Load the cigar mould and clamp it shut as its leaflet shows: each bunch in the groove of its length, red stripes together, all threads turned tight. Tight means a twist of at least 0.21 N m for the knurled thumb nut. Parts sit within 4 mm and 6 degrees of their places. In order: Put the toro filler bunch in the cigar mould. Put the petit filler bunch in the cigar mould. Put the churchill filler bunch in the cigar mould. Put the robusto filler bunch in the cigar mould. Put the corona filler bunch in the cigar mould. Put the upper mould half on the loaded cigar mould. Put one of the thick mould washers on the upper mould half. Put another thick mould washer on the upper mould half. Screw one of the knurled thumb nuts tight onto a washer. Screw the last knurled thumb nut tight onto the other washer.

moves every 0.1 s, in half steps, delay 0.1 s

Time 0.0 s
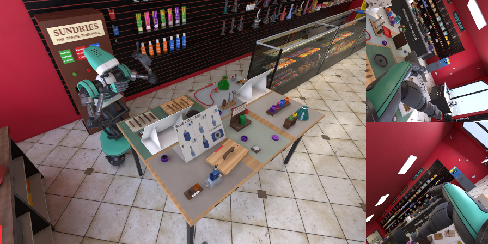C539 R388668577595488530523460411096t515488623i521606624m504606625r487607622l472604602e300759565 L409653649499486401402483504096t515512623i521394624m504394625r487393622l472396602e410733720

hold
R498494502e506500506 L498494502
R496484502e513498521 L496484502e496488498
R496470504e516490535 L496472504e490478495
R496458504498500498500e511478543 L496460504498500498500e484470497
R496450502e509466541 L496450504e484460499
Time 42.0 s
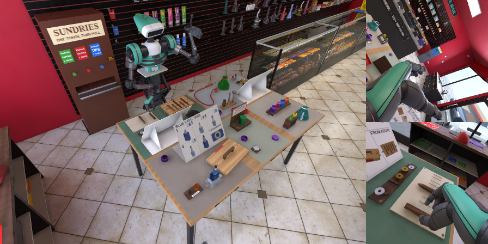C539 R421760610522595476425500433015t515526625i515568626m506543574r491540566l478539560e360732687 L519605678471486405407483532096t515512623i521394624m504394625r487393622l472396602e524691746

R498516500
hold
hold
R500502500
R500508500
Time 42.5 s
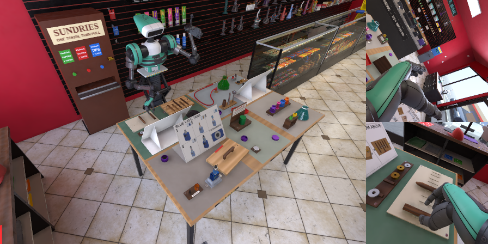C539 R420765609521594473421500439015t515526625i515568626m506543574r491540566l478539560e361732688 L519605678470486405407483532096t515512623i521394624m504394625r487393622l472396602e524691746

R500516500
R500526502
R500534502
R498530502
R498520500t500504500i500495500
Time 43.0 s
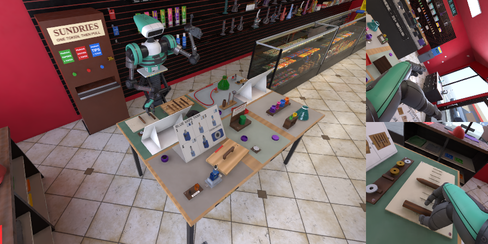C539 R420771609521594473421500439015t515526625i515568626m506543574r491540566l478539560e361732689 L519605678470486405407483532096t515512623i521394624m504394625r487393622l472396602e524691746

R498510500t500506500i501493500
R500506500t500506500i501492500
Rt500506500i501492500
Rt500501499i500496499
Rt500503499i500495498m500500499r499500499l501500499
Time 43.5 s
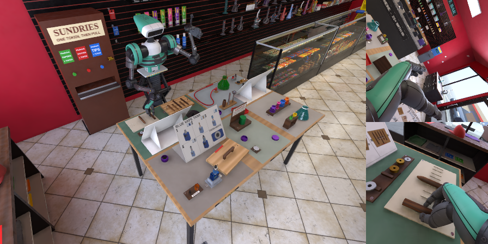C539 R419773609521594473421500439007t515531625i516562627m506543574r491540566l478539560e361732689 L518605678470486405407483532096t515512623i521394624m504394625r487393622l472396602e524691746

Rm500500498r499500498l501501498
R500498500m500500497
R500486500r500500498l500500498
R500470500
R502448500e499498488
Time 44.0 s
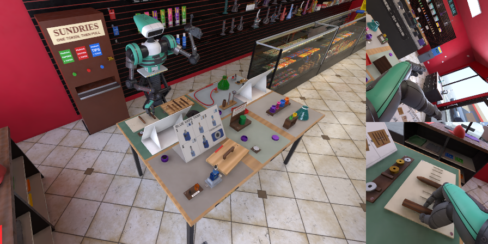C539 R420771609521594473421500439007t515530625i516560626m506544571r490540563l479539558e361732689 L519605678470486405407483532096t515512623i521394624m504394625r487393622l472396602e524691746

R504432502500496500500
R512434507500480500500
R521450512500460500500
R533472518500438500500
R544488523500424500500e433476481
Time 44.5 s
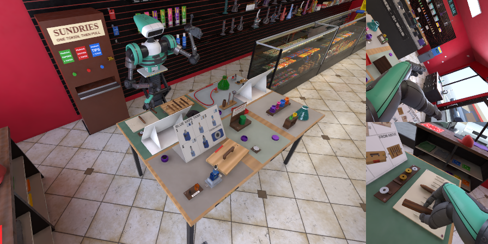C539 R423757611525594477434500425007t515530625i516560626m506544571r490540563l479539557e358731687 L519605678470486405407483532096t515512623i521394624m504394625r487393622l472396602e524691746

R550498526500416500500e428468471
R552500526500412498500e431464461
R552500528502410498500e439460454
R552500528502412498500e450456442
R552498526500412498500
